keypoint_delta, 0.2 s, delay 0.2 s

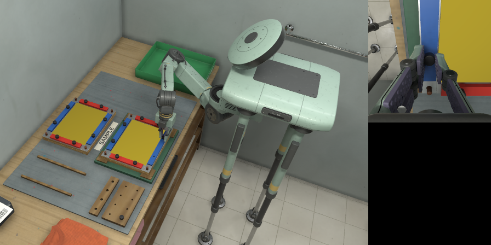R 34 1372 1214, 0 100 0, -94 -1 35, 15. Base. Camera 1457, 7 72 69, 100 -10 0

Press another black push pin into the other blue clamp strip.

R500506500512499496488499505 B500500500
